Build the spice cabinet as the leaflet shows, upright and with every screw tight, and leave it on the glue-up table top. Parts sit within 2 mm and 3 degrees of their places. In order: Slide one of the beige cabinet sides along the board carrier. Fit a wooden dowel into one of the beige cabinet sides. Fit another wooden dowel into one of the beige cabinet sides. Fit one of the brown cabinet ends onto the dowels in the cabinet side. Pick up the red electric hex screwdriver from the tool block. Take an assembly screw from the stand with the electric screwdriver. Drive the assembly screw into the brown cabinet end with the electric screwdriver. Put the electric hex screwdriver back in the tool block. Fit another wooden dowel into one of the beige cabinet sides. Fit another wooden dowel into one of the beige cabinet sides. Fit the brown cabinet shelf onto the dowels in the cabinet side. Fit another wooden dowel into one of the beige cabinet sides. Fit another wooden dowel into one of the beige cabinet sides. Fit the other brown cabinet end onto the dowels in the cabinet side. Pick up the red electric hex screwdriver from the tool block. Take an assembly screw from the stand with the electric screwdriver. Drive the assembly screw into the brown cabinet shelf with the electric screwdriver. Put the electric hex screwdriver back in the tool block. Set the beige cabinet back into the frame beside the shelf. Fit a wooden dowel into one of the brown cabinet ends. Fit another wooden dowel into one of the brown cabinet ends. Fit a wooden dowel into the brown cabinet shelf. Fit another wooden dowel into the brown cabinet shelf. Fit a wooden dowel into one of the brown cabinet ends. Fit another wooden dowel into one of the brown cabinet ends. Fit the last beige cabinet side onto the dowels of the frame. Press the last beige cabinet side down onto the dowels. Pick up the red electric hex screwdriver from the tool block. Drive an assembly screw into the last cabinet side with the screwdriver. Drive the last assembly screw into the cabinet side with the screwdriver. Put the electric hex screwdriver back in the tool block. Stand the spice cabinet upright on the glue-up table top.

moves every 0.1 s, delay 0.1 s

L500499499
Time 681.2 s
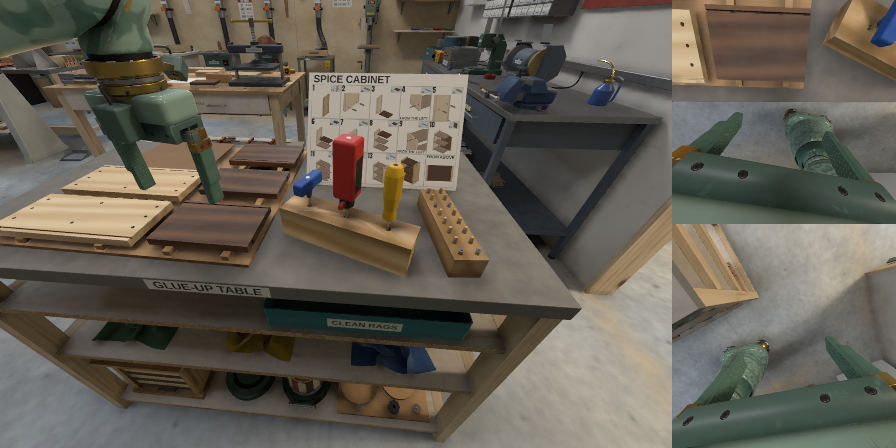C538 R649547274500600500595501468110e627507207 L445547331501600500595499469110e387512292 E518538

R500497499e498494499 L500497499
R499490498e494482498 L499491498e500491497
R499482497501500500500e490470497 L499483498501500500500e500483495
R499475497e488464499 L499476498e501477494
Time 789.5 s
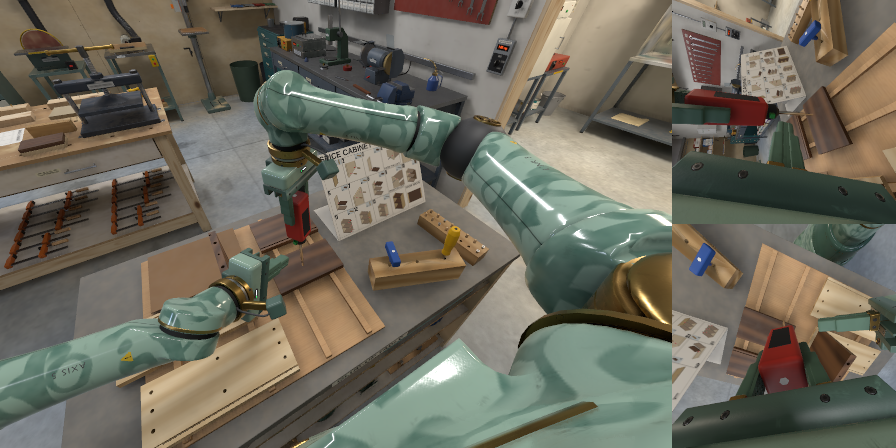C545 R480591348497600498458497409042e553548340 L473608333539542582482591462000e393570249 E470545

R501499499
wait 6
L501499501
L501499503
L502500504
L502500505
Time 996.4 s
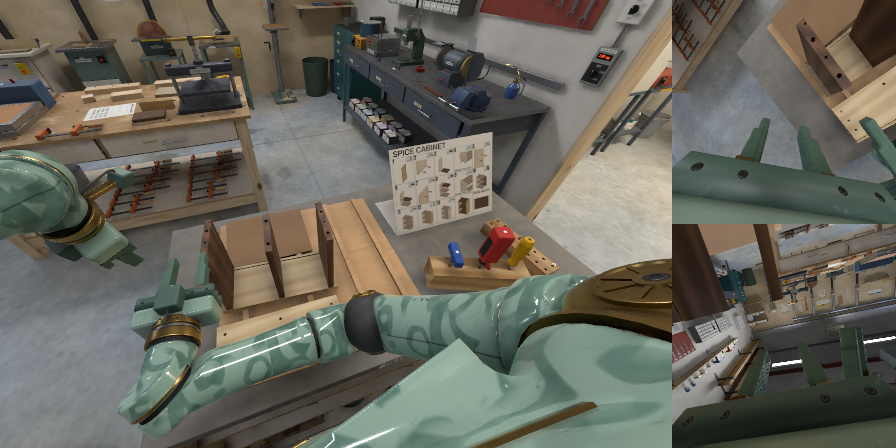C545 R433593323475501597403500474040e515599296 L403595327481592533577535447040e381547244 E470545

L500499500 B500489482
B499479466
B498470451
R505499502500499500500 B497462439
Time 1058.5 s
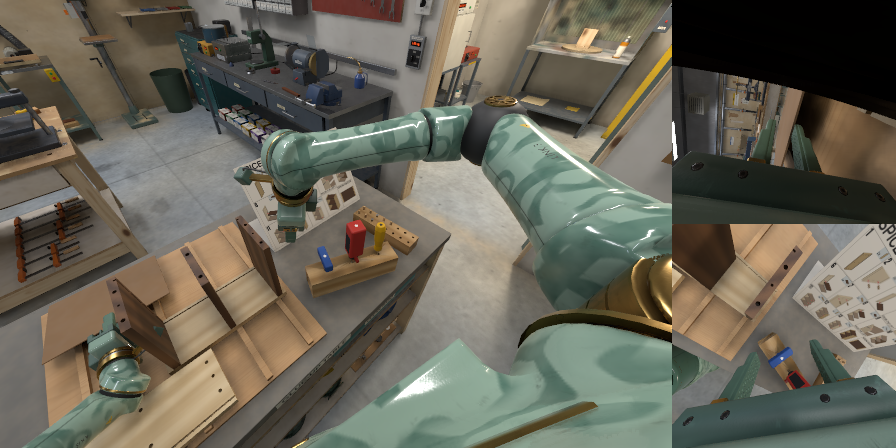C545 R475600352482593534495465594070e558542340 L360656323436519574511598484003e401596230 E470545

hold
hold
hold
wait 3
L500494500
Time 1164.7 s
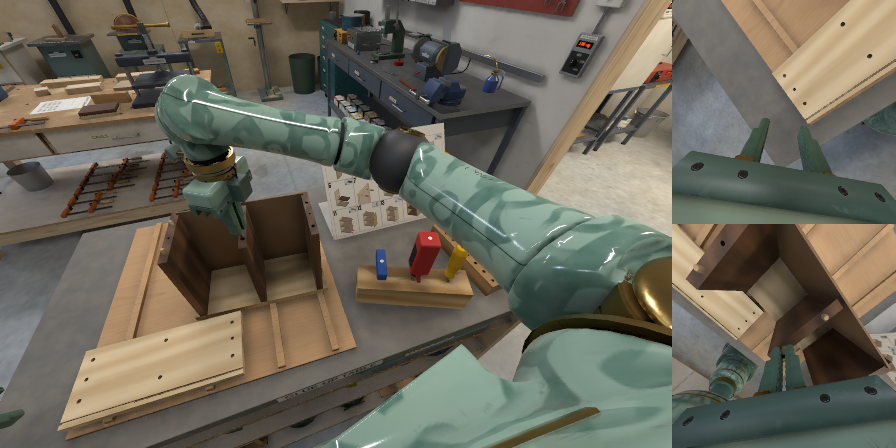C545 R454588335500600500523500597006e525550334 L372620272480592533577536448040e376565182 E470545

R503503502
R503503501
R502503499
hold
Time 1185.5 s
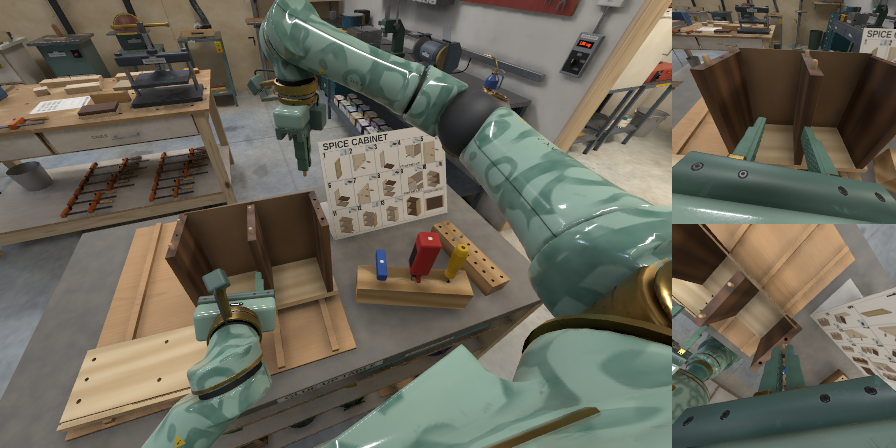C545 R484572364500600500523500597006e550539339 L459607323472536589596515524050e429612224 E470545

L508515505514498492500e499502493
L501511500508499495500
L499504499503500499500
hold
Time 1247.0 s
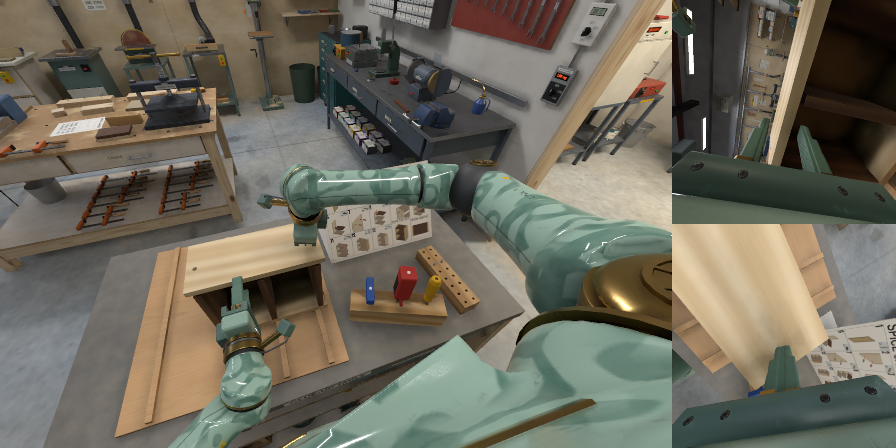C545 R481620359489594532497467594000e560564336 L447625327469511594504599490040e422612219 E470545

R500500500 L490474490475498486500
L489478494474498486500
L485484500474498486500
L481491507474498487500
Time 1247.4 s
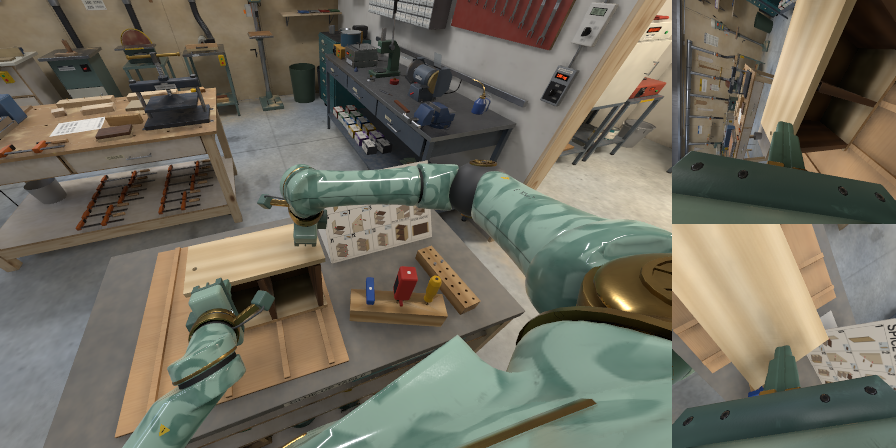C545 R481620359489594532497467594000e560564336 L441615324472554579526584452000e424612221 E470545

L475499516474497487500
L471507523474496487500
L469511527475496487500
L470512528476496488500
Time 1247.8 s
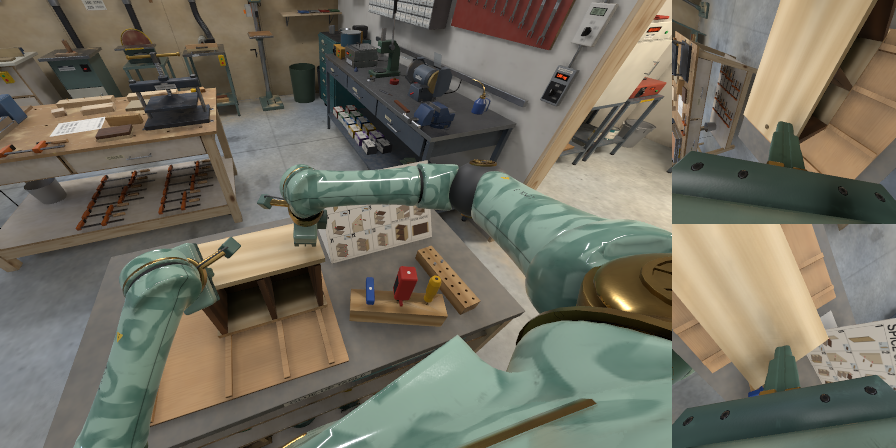C545 R481620359490594532497467594000e560564336 L431617331481581555541557429000e430608235 E470545

L476510523481497490500
L483507516486498493500
L491503507493499497500
L496500502498499499500
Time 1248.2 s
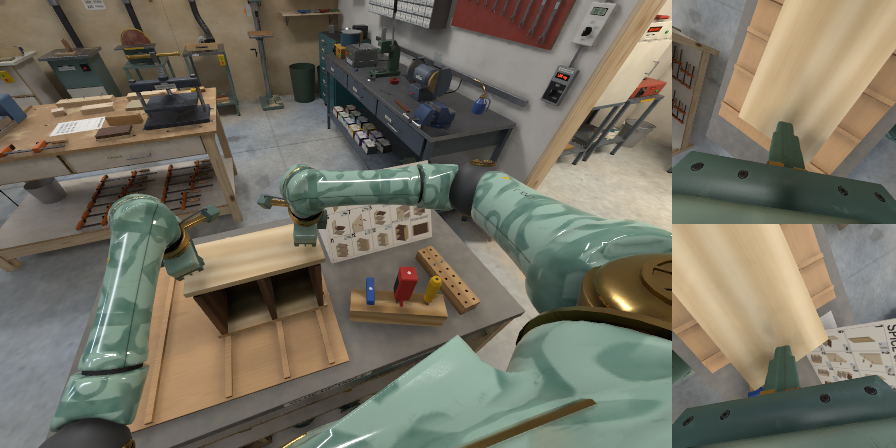C545 R481620359490594532497467594000e560564336 L422621339491595531550531419000e430595255 E470545

hold
hold
hold
hold
L500501499
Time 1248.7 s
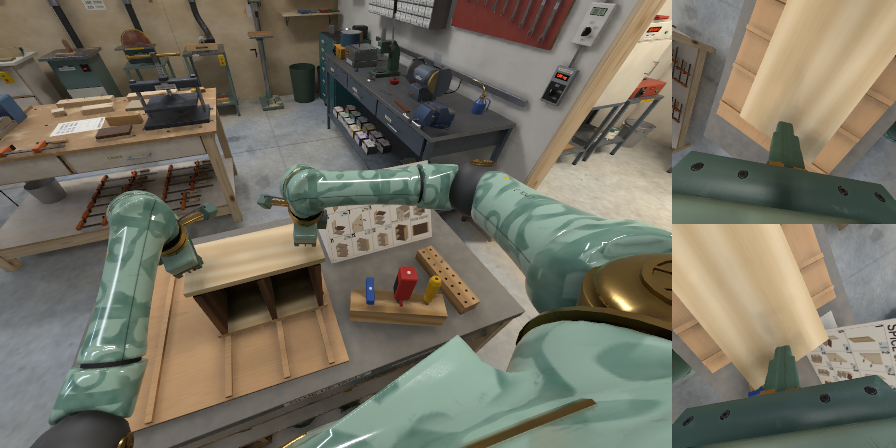C545 R481620359490594532497467594000e560564336 L422621340491595531551531419000e430594255 E470545

R499499500
hold
hold
hold
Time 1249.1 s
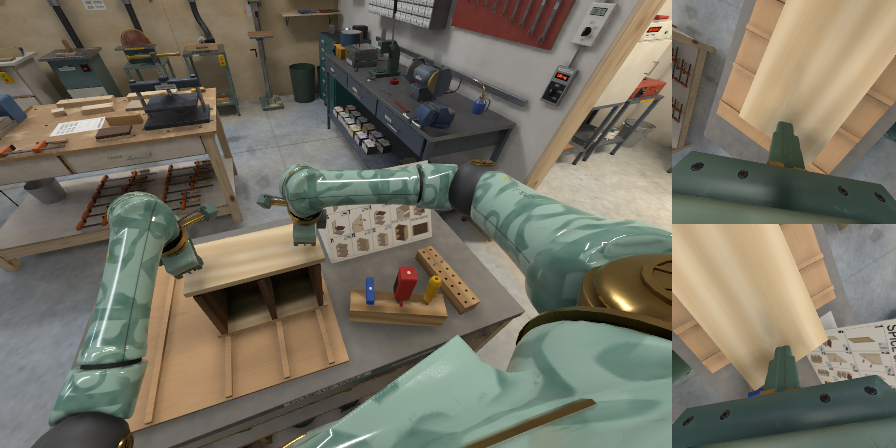C545 R481620359490594532497467594000e560564336 L422621340491595531551531420000e430595255 E470545

R501500499 Le489497499
L501499500e475493498
Le467489497
L501500500500501500500e465485498
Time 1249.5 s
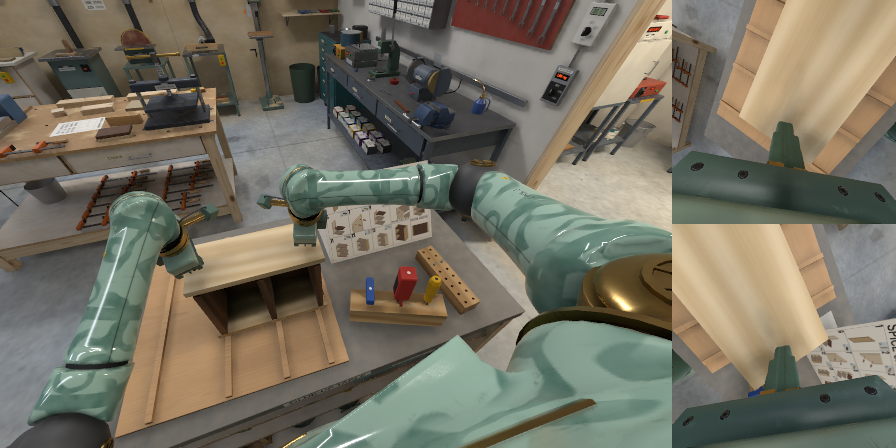C545 R481620359489594532497467594000e560564336 L422621340490595531551531420000e425593255 E470545

Le465481499
L501500499e468478500
Le470475501
L502500499e473473502
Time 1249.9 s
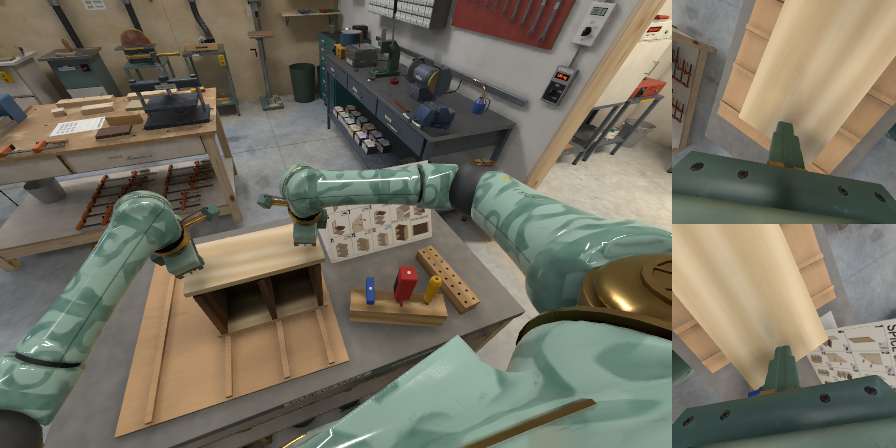C545 R481620359489594532497467594000e560564336 L422621340490594531550532420000e411586254 E470545

Le476471503
L501500499499501499500e479469504
Le483470504
hold
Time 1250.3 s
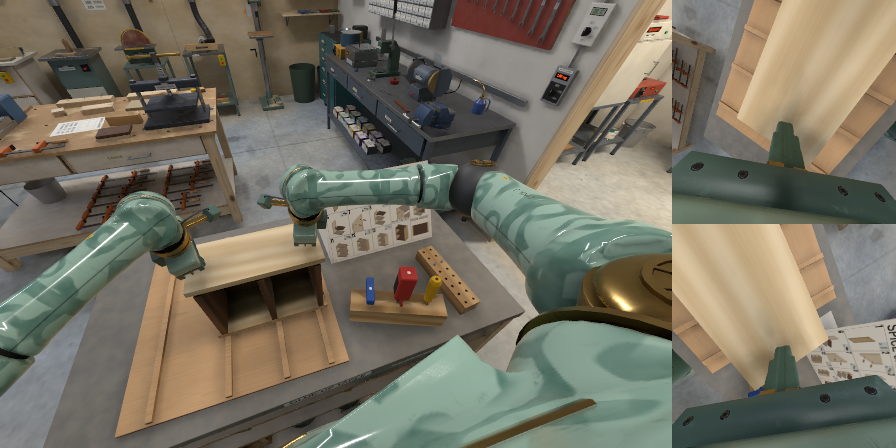C545 R481620359490594532497467594000e560564336 L422621340490595531550532419000e399571256 E470545

L500499499
Le498497500
hold
hold
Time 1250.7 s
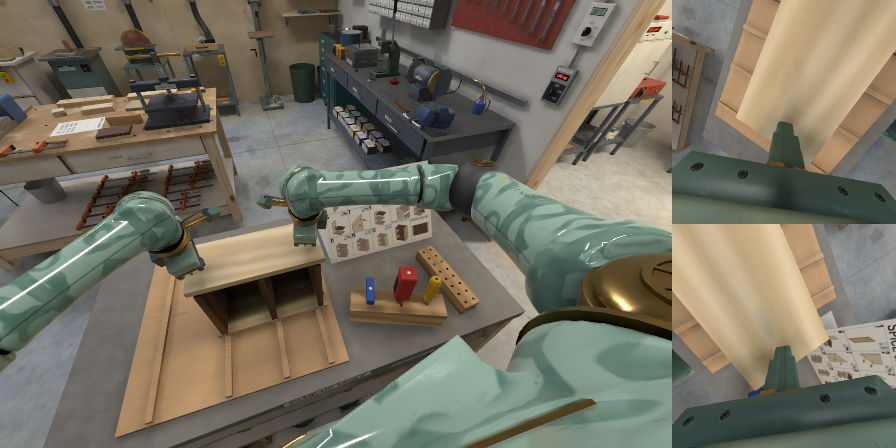C545 R481620359490594532497467594000e560564336 L421621340491595531550531419000e398569256 E470545

hold
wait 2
R500502500 L500502499
R500504500 L500504499
R500505499 L500505500
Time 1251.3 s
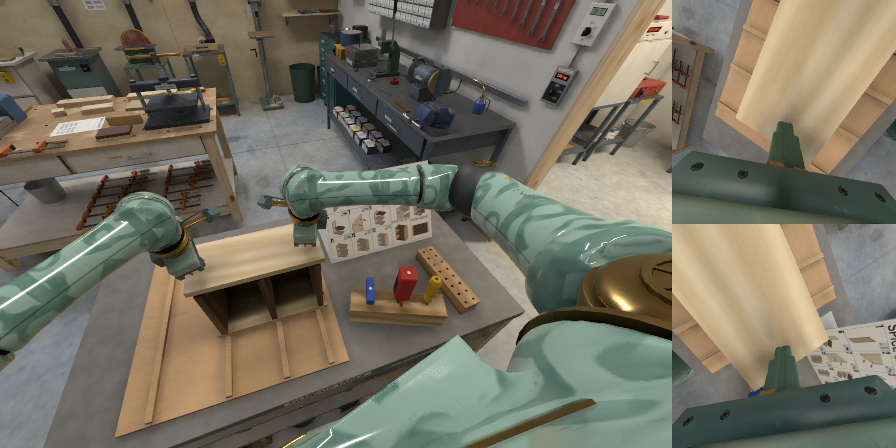C545 R481621359490594532497467594000e560565336 L421622340491595531550531419000e398569256 E470545

R500505499 L501505500
R500505500 L501506500
R500505500 L500506499
R500506500 L500505499
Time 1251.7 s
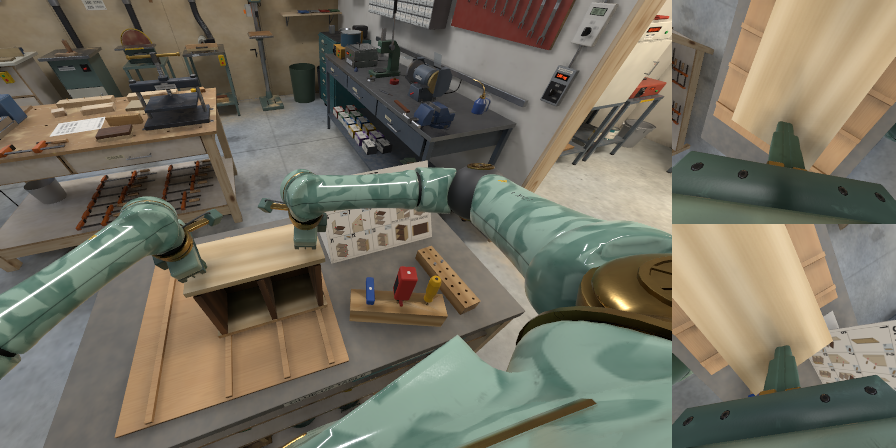C545 R481623359489594532497467594000e559566336 L421624340491595531550531419000e399570256 E470545

R500508500 L500506499
R500510500 L500508500
R500511500 L500510500
R500513500 L500512500
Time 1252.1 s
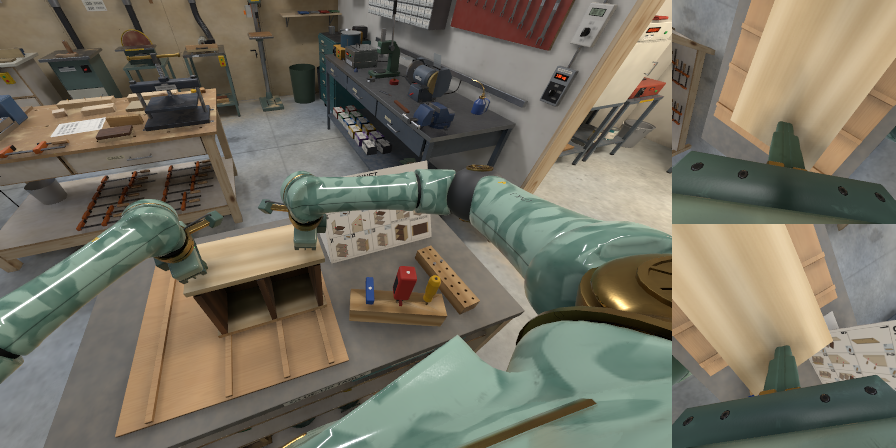C545 R480624360489594533497466594000e559567336 L421625341490594532550532420000e399571257 E470545

R500515500 L500513500
R500516500 L500515500
R500518500 L500517500
hold
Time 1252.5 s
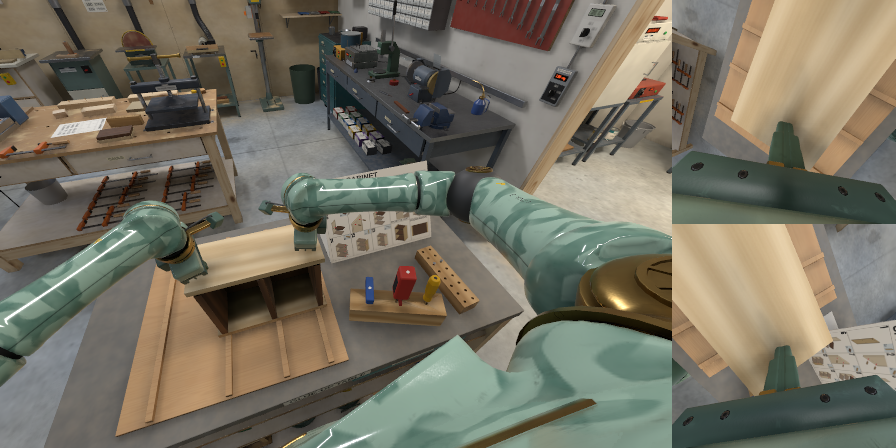C544 R480625360489593534497465594000e559567336 L421626341490594533550533420000e399571258 E470545

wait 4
R500518500 L500518500
R500520500 L500519500
R500521500 L500521500
R500522500 L500522500
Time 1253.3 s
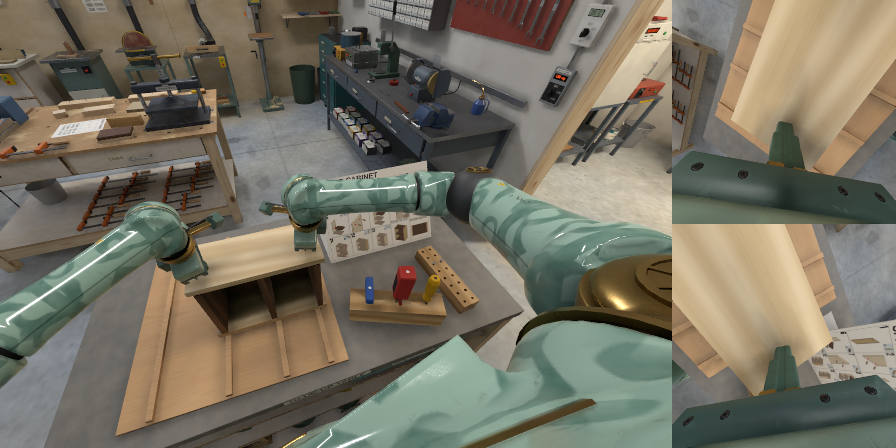C544 R480625361489593535497465594000e559567337 L421626341489594533549534420000e399572258 E470545

hold
hold
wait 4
R500514500 L500515500
R500508500 L500508500
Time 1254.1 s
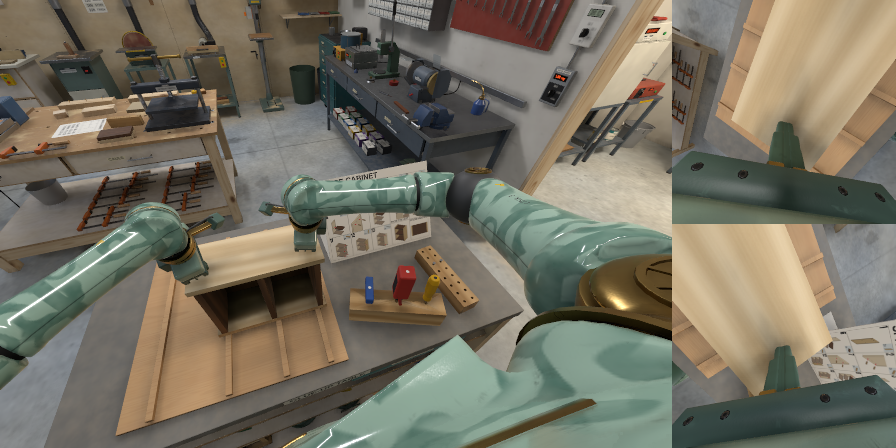C544 R480625361489593535497465593000e558567337 L421626341489594533549534420000e399572258 E470545

R499502501 L499503501
R498498504 L498499504
R496498513 L495498513
R493499522 L492500522
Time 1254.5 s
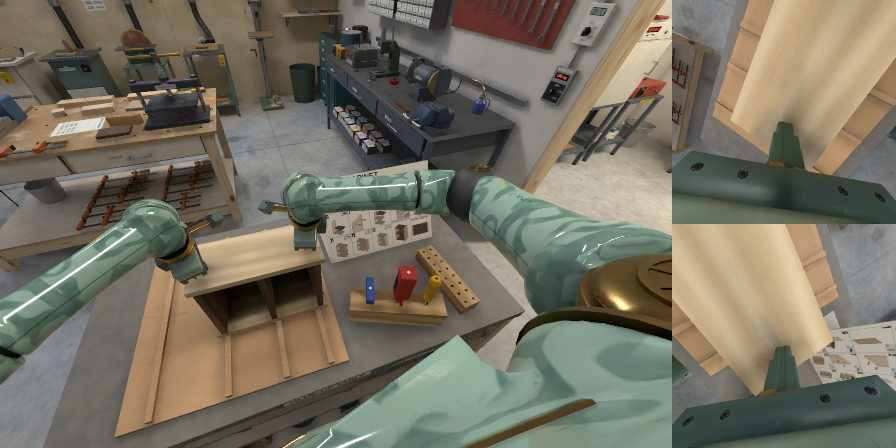C545 R480624361490594532497467594000e558566336 L421625341490595531550531419000e400570258 E470545

R492501524 L493501525
R494501520 L494501520
R497503511 L497504512
R499507504 L499507505
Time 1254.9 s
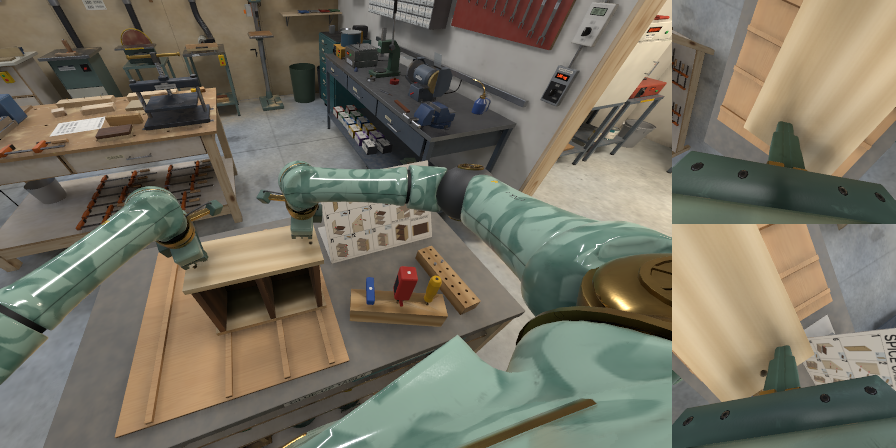C545 R478624369490594532497468595000e554566336 L418625350491595530550531419000e406568263 E470545

R500509502 L499510502
R500511502 L499512502
R499513502 L499514503
R499515503 L499517504
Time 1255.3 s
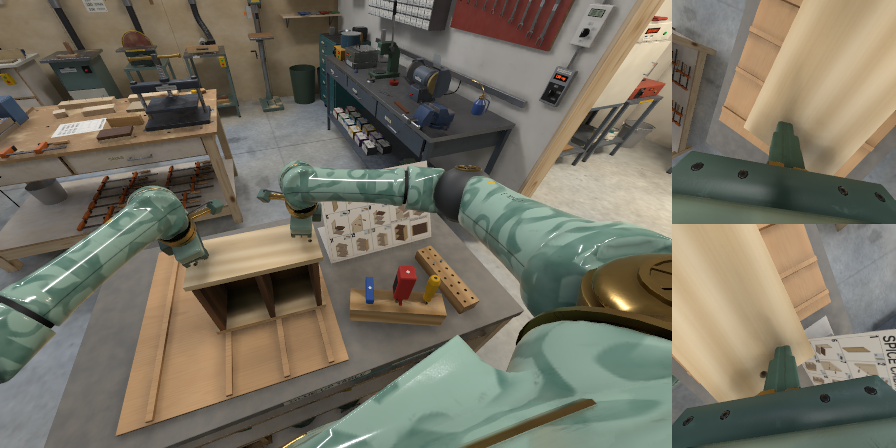C544 R477625370489594533497467594000e554567337 L418626351490595531550532419000e406569265 E470545

R499518504 L499519505
R499520504 L499521505
R499522505 L498523506
R499523506 L498524507
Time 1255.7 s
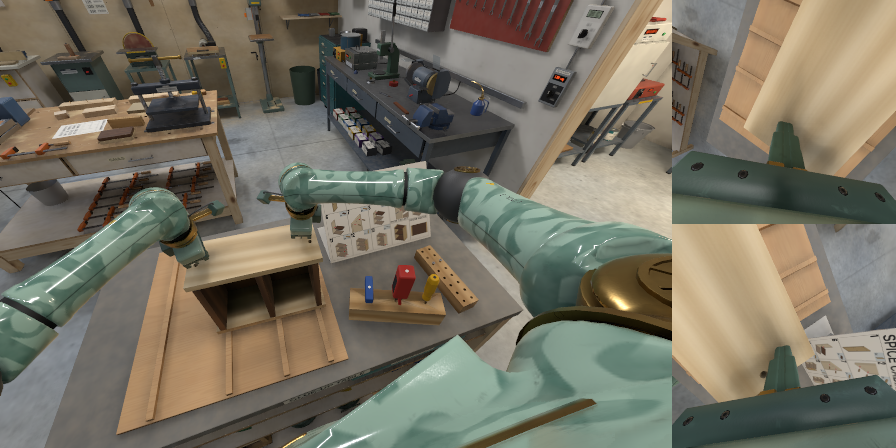C544 R477625371489593534497466594000e553568338 L418626351489594532550532419000e406570266 E470545

R498523507
L498524508
R498523508
hold
hold
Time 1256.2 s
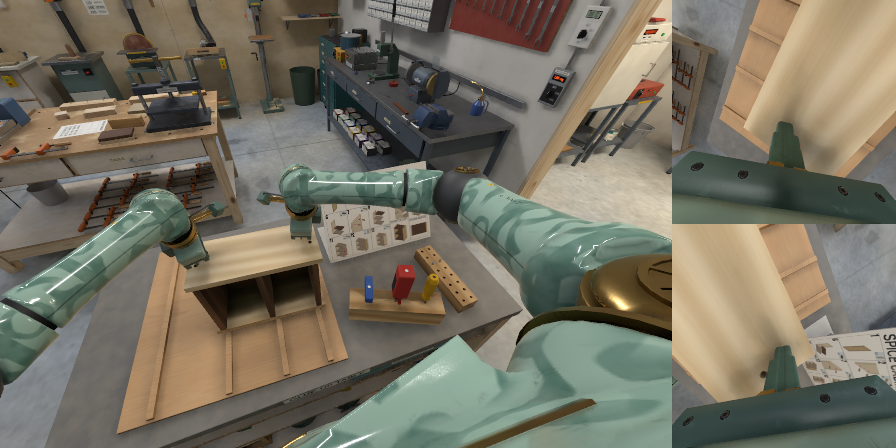C544 R477625371489593534497465594000e553568339 L418626351489594532549533420000e406570266 E470545

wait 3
R498516508 L498517508
R499508507 L497508507499499498500
R501494507 L495495502500498498500
R508480503498500500500 L494483490500495498500
R523471495497501500500 L489482469501489499500
